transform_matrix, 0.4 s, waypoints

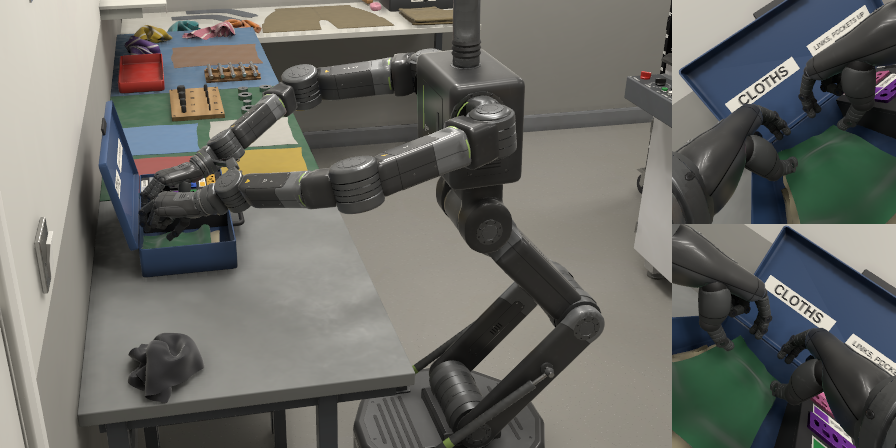R 718 -43 925, 42 25 -87, 84 24 48, 37, tips 15 21 124, 24 73 126, 6 73 125, -10 41 66, -21 40 59. L 721 44 927, 43 -25 -87, -84 24 -49, 36, tips 15 -21 124, 24 -72 125, 6 -73 125, -10 -41 66, -22 -39 60. Base. Camera 679 1872 1808, -17 -88 -44, -98 20 -1
right matrix: -0.326 0.845 0.425 0.718 0.939 0.237 0.248 -0.043 0.108 0.480 -0.871 0.925; gripper: 0.037; thumb: 0.015 0.021 0.124; index: 0.024 0.073 0.126; middle: 0.006 0.073 0.125; ring: -0.010 0.041 0.066; little: -0.021 0.040 0.059
left matrix: -0.334 -0.840 0.428 0.721 -0.936 0.244 -0.253 0.044 0.108 -0.485 -0.868 0.927; gripper: 0.036; thumb: 0.015 -0.021 0.124; index: 0.024 -0.072 0.125; middle: 0.006 -0.073 0.125; ring: -0.010 -0.041 0.066; little: -0.022 -0.039 0.060
base: 0.000 0.000 0.000

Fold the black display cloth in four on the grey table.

right matrix: -0.451 0.792 0.412 0.660 0.892 0.388 0.231 -0.036 0.023 0.472 -0.882 1.019; gripper: 0.044; thumb: 0.015 0.017 0.124; index: 0.024 0.076 0.126; middle: 0.006 0.076 0.125; ring: -0.010 0.040 0.065; little: -0.021 0.040 0.060
left matrix: -0.173 -0.886 0.431 0.665 -0.985 0.149 -0.089 0.104 0.014 -0.439 -0.898 1.026; gripper: 0.044; thumb: 0.015 -0.017 0.124; index: 0.024 -0.076 0.125; middle: 0.006 -0.076 0.125; little: -0.021 -0.040 0.060
